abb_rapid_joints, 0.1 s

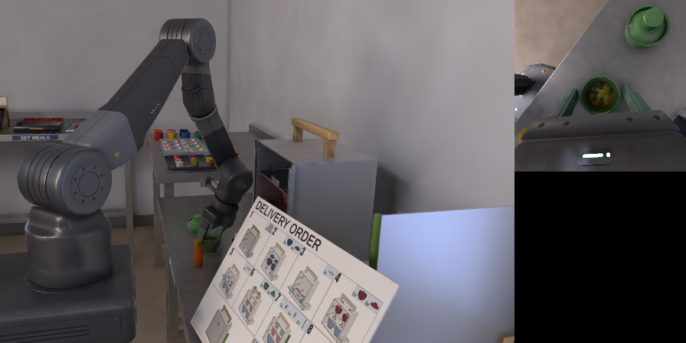R joints -44 61 83 40 42 61, 384 380 792, -28 32 -90, 74 67 0, 83. Torso joints 508. Base. Camera 169 -844 1306, 27 93 -24, 96 -27 3
MoveAbsJ [-44.4,61.0,82.8,39.5,42.0,61.3], vmax, fine, tool0;
g_MoveTo 83.3;
Set_torso [507.9];
Set_base [0.0,0.0,0.0];

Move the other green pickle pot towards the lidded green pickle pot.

MoveAbsJ [-44.4,61.0,82.8,39.6,41.9,61.2], vmax, fine, tool0;
Set_base [0.0,0.1,0.0];
